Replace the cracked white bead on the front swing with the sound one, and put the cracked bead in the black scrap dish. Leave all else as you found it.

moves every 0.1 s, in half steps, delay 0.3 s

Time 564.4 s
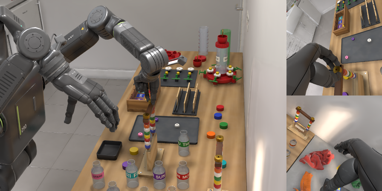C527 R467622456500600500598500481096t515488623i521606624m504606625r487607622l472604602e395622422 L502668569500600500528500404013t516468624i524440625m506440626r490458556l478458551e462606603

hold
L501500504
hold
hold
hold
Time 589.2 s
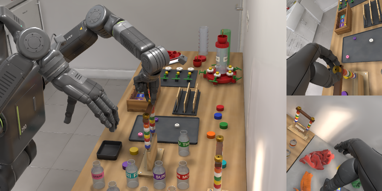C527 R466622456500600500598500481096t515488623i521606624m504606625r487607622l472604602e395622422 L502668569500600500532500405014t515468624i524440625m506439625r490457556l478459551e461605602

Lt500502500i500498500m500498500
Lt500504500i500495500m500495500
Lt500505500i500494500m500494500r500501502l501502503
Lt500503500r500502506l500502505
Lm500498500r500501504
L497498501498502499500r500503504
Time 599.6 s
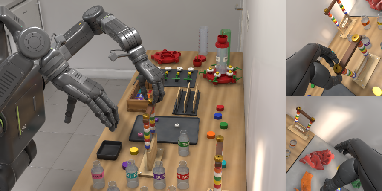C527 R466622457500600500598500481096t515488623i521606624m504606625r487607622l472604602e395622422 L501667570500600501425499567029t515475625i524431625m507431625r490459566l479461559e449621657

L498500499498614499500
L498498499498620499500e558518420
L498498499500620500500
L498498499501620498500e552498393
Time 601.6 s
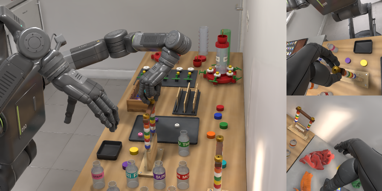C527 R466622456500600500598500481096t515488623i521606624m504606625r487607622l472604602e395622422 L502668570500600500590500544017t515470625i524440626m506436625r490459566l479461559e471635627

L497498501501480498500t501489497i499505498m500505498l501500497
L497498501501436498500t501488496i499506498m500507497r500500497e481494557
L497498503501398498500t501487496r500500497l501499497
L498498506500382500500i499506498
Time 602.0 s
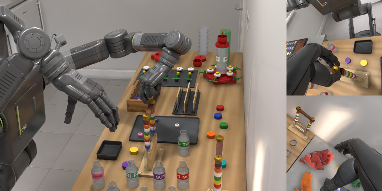C527 R466622456500600500598500481096t515488623i521606624m504606625r487607622l472604602e395622422 L502668570500600500590500544014t515467624i524440625m506436625r490459565l479461558e471635627

L499498504498382499500t501486496i498507498m500509497r500500497l500500498e446490596
L499498502498380499500t502484495i498508498l500500498
L499496502498382499500t502483494m500510496r500499497l500500498
L499498502498392499500t502484495l500499498e448460548
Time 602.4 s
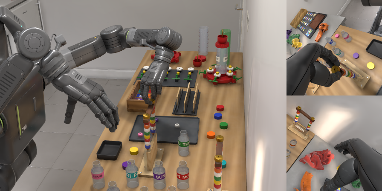C527 R466622456500600500598500481096t515488623i521606624m504606625r487607622l472604602e395622422 L502668570500600502550498587013t515466624i524441625m506436625r490460561l479460555e465634642

L499498502499398497500i498509497
L499498502501402498500r499499498l500499499
L499498502501402498500e479448493
L499496502500402500500
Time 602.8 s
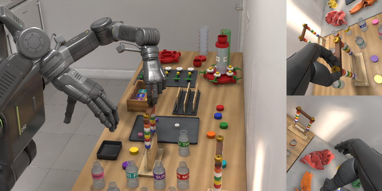C527 R466622456500600500598500480096t515488623i521606624m504606625r487607622l472604602e395622422 L501668570499600501481499598013t515466624i524440626m507436625r490459558l479460553e454629656

L498496499498402499500e496438461
L498494499499400497500
L498494499501392498500t502485495i499507497r500499499l500499500
L500494500500384500500t502487496i499506498m499508497e520438399
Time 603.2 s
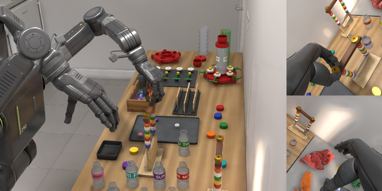C527 R467622456500600500598500480096t515488623i521606624m504606625r487607622l472604602e395622422 L501668570499600501418498557013t515466624i523441625m507436625r490458556l478459551e449619655

L500496500500382500500i499505498
L500496500500382500500t502485495i499506498m499509497r500499500e521458385
L498496499500380500500t502484494i499507497m499510496
L497498501500382500500t502483494i499508497e517484390
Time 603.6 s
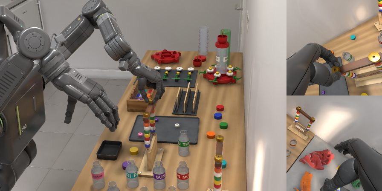C527 R466622457500600500598500481096t515488623i521606624m504606625r487607622l472604602e395622422 L501668570499600500401499486013t515466625i523441625m507436625r490458556l478458551e452606641

L497500501500380500500m500510496e514494397
L499498502500382500500t501484495
L499498502500382500500
L499498504500392500500e522526446
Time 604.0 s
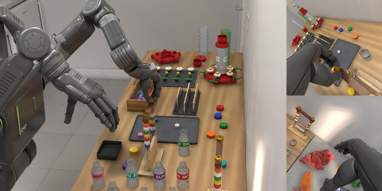C527 R466622456500600500598500481096t515488623i521606624m504606625r487607622l472604602e395622422 L502668569500600499444499417012t516466624i524441625m505436625r490457556l478458551e456600619

L497490501500434500500
L496482501500476500500
L495476503
L499470504t499489497i499504499m500508497
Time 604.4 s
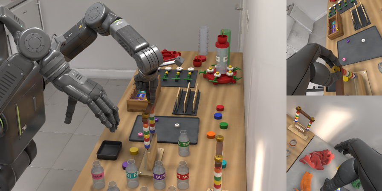C527 R467622456500600500598500481096t515488623i521606624m504606625r487607622l472604602e395622422 L502668569500600500522499403012t516466624i524442625m506436625r490457556l478458551e460604604

L501468504
L501470503
L499482502t500488496
hold
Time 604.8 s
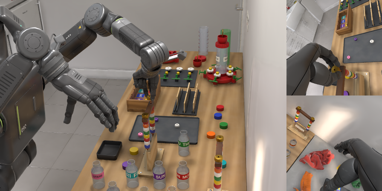C527 R466622456500600500598500480096t515488623i521606624m504606625r487607622l472604602e395622422 L502663569500600500533500405012t516466624i524442625m506436625r490457556l478458551e460603602

L497498503
hold
hold
hold
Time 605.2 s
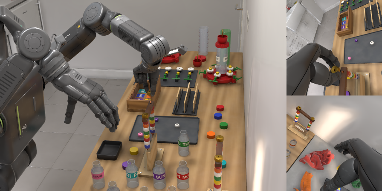C527 R466622456500600500598500481096t515488623i521606624m504606625r487607622l472604602e395622422 L502660569500600500532500405012t515466625i524442625m506436625r490457556l478458551e459602602

L510502526500520500500
L524510554500542500500
L531528579498556499500e492494575
L530544588498562499500t501487496m500509496e490500587
L523552577500576500500t501485495i498505498m500510496e486506594
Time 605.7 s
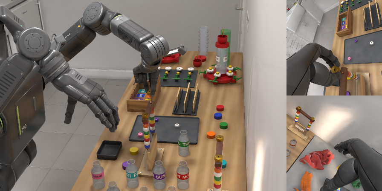C527 R466622456500600500598500481096t515488623i521606624m504606625r487607622l472604602e395622422 L503660570500600500528500404012t515466624i524442625m506436625r490457556l478458551e459602604

L514552559500588500500t501483494i498506498m500511495e484516602
L508558553500594500500e489548623
L507568557500596500500e490580642
L505582563501596498500e480604647
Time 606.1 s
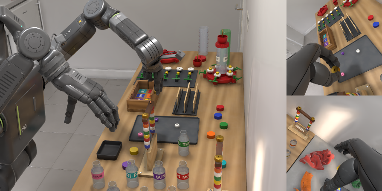C527 R466622457500600500598500481096t515488623i521606624m504606625r487607622l472604602e395622422 L508667585500600499491499400012t515466624i524442625m506436625r490457556l478458551e457602621

L506590565499594497500e462618643
L504594564498592499500e445624629
L504592564500592500500e429616614
L502582558501592498500e423590588
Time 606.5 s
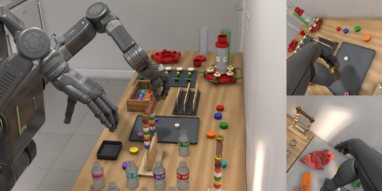C527 R466622456500600500598500481096t515488623i521606624m504606625r487607622l472604602e395622422 L510682598499600500425499434012t515466624i523442625m506437625r490457556l478458551e453616648

L503576549501588498500
L503576537499560497500
L503584528498526499500
L501582517
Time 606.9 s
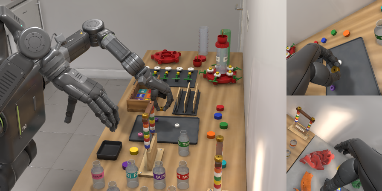C527 R467622457500600500598500480096t515488623i521606624m504606625r487607622l472604602e395622422 L511701610498600500400498493012t515466624i523442625m506437625r490457556l478458551e440638671

L502566507t500487496i499505498m500510496
L499546502t500488496i500504498m500509496
L500528500t500489497i500503499
L498512499
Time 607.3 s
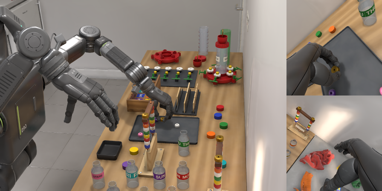C527 R466622457500600500598500480096t515488623i521606624m504606625r487607622l472604602e395622422 L512716616499600500402499520012t515466624i523442625m506437625r490457556l478458551e435646675

Lm499508497
hold
hold
hold
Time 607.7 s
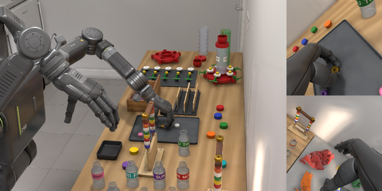C527 R466622457500600500598500481096t515488623i521606624m504606625r487607622l472604602e395622422 L512725616499600500402499519013t515467625i524442625m507437625r490457556l478458551e437647674

hold
hold
L499496497
hold
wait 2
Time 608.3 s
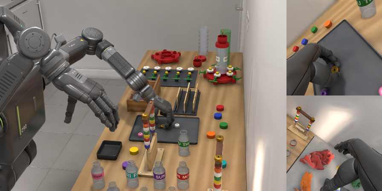C527 R466622457500600500598500481096t515488623i521606624m504606625r487607622l472604602e395622422 L512725616499600500402499519012t515467625i524442625m506437625r490457556l478458551e437647674

Lt500493498i499502499m500505498
Lt500499500i500501500m500501500
Lt500501500i500499500m500499500
Lt500501500i500498500m500498500
Lt500502500i500497500m500498500
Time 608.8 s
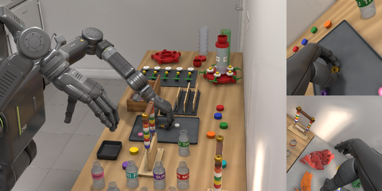C527 R466622457500600500598500481096t515488623i521606624m504606625r487607622l472604602e395622422 L512725616499600500402499519013t515467625i524442625m506437625r490457556l478458551e437647674

Lt500502500i500497500m500497500
Lt500507500i500492500m500494500r500501502l500501501
Lm500496500r500502506l501502505
Lt500504499m500499500r500501504l500501503
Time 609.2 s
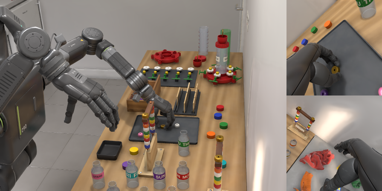C527 R466622457500600500598500481096t515488623i521606624m504606625r487607622l472604602e395622422 L512725616499600500402499519017t515469625i524440625m506434625r490457556l478458551e437647674

Lr500503504l501501505
L500488500m501501500r500502504l501501504
L500464500i500499500
L499436496500504500500l500500502
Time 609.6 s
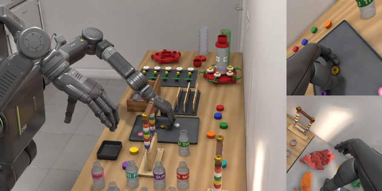C527 R466622457500600500598500481096t515488623i521606624m504606625r487607622l472604602e395622422 L512725616499600500402499519029t515475625i524432625m506430625r490459560l478460555e437647674

L499416483500510500500r500500502l500500501
L500406466500524500500r500499502
L502406448500542500500
L504410436500554500500
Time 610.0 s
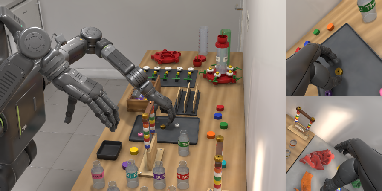C527 R467622457500600500598500481096t515488623i521606624m504606625r487607622l472604602e395622422 L512718616499600500402499520029t515475624i524431625m507431625r490461564l479461559e436646675

L503414432500558500500
L503414432500558500500
L503414432500556500500e540464462
L504410430500556500500e544462455
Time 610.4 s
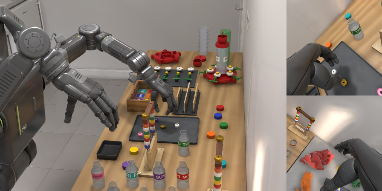C527 R466622457500600500598500481096t515488623i521606624m504606625r487607622l472604602e395622422 L513700606499600500410499545029t515475624i524431625m507431625r490460566l479461559e437642674

L502412429500558500500e545468452
L498416428500562500500e550472443
L493422424500570500500e553476435
L487428418500572500500e553478427
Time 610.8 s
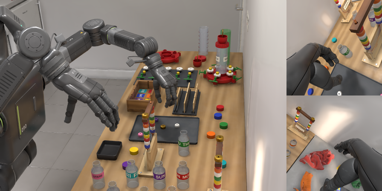C527 R466622457500600500598500481096t515488623i521606624m504606625r487607622l472604602e395622422 L514682592499600501435499576029t515475624i524431625m507431625r490460566l479461559e445635667

L474438412498568499500e553482422
L463454408500562500500e547484421
L453470407500558500500e539488424
L446486407500556500500e538492422
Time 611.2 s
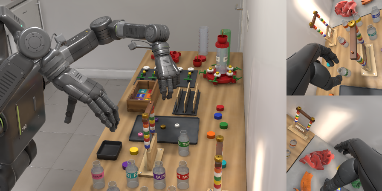C527 R467622457500600500598500481096t515488623i521606624m504606625r487607622l472604602e395622422 L514668579500600501470499595029t515475624i524431625m507431625r490460566l479461559e456629653

L446498415500552500500e532498428
L448502428500546500500
L459506447499534502500
L474504469497520501500
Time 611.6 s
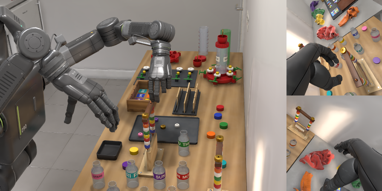C527 R466622456500600500598500480096t515488623i521606624m504606625r487607622l472604602e395622422 L505660557500600501518499598029t515475624i524431625m507431625r490460566l479461559e464627638

L487502487498510499500
hold
L499498504500500500500
L499498504
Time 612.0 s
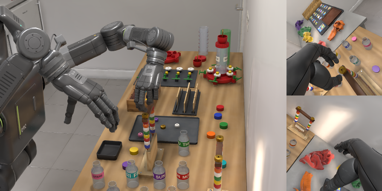C527 R466622456500600500598500480096t515488623i521606624m504606625r487607622l472604602e395622422 L497661545500600501543499590029t515475624i524431625m507431625r490460566l479461559e469627628

hold
hold
L499498504
L498498506
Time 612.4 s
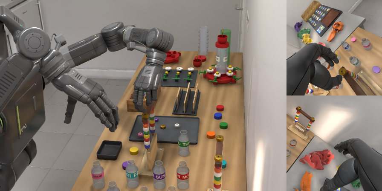C527 R466622456500600500598500481096t515488623i521606624m504606625r487607622l472604602e395622422 L496661545500600501544499590029t515475624i524431625m507431625r490460566l479461559e469628627

hold
hold
hold
L497514503
L497528503
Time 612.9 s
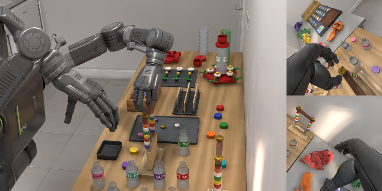C527 R466622456500600500598500481096t515488623i521606624m504606625r487607622l472604602e395622422 L496661545500600501544499590029t515475624i524431625m507431625r490460566l479461559e469628628

L497534503
L499528504e501510504
L499516504e499502504
hold
L497498501
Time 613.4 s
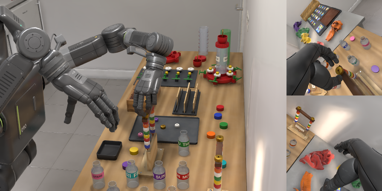C527 R466622456500600500598500481096t515488623i521606624m504606625r487607622l472604602e395622422 L496665545500600501544499590029t515475624i524431625m507431625r490460566l479461559e469630629

hold
hold
Lt500496500i500504500m500505500
hold
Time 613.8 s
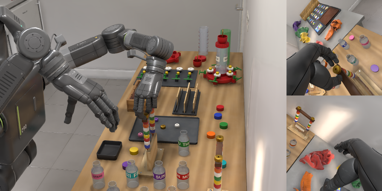C527 R466622456500600500598500480096t515488623i521606624m504606625r487607622l472604602e395622422 L496668545500600501544499590029t515475624i524431625m507431625r490460566l479461559e469630629

Li500504500m500505500
Lt500497500i500504500m500505500
Lt500497500i500504500m500505500
Lt500497500i500504500m500505500
Lt500501500i500504500m500500499
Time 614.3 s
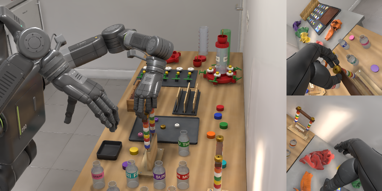C527 R466622456500600500598500481096t515488623i521606624m504606625r487607622l472604602e395622422 L496668545500600501544499590022t515472624i524435625m507435625r490460566l479461559e469630629

Li500504500m500500499
Lt500501500i499502500
Lt501489498i499503499m499506499r500500499
Lt502481495i498506498m499509497r500500497l501500497
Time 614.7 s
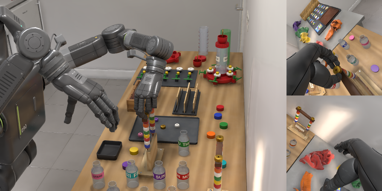C527 R466622456500600500598500481096t515488623i521606624m504606625r487607622l472604602e395622422 L496668545500600501544499590017t515471624i524439625m507439626r490460566l479461559e469630629

Lt501483495
L499498502500476500500t501483494i499508497m500509496r500500497
L499498502500434500500i499508497r500500497l501500498
L497498503500404500500t502483495l500500498e462456559
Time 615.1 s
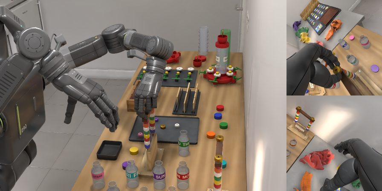C527 R466622456500600500598500481096t515488623i521606624m504606625r487607622l472604602e395622422 L496668545500600501544499590014t515469624i524440625m506440625r490460564l479461558e469630629

L494498504498396499500t503481494i498508497m499510495r500500497l500500498
L497498503499398497500t504477492i498509496m499512494r500500497l500500498e450416526
L497498501501406498500t504476491i498510496m499513494l500499498
L498498499500410500500r500499497l500499498e453404476
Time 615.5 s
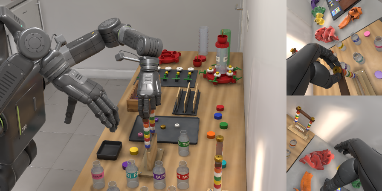C527 R467622456500600500598500481096t515488623i521606624m504606625r487607622l472604602e395622422 L496668545500600501508499600014t514469624i524441625m507440625r490460561l479460555e465626636

L498498499500410500500l500499498
L497498501500408500500
L497498501500406500500e472434432
L497498501500398500500r499499499l500499499e489458423
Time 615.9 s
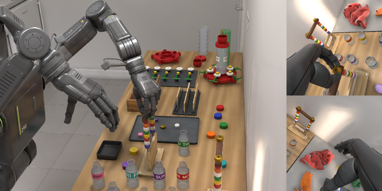C527 R466622456500600500598500480096t515488623i521606624m504606625r487607622l472604602e395622422 L496668545499600501444499583013t515469624i524441625m506440625r490460558l479460553e456610638

L497498501500392500500
L500498500501388498500e502476398
L498496499501388498500r500498499e518502401
L498498499500386500500e541534412
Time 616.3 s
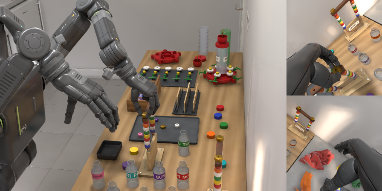C527 R466622456500600500598500480096t515488623i521606624m504606625r487607622l472604602e395622422 L496668545499600500402499521013t515468624i524441625m506440625r490459556l478459551e450596625

L497498501499386502500
L499498502499388502500
L497498501501386503500
L496498499501388503500
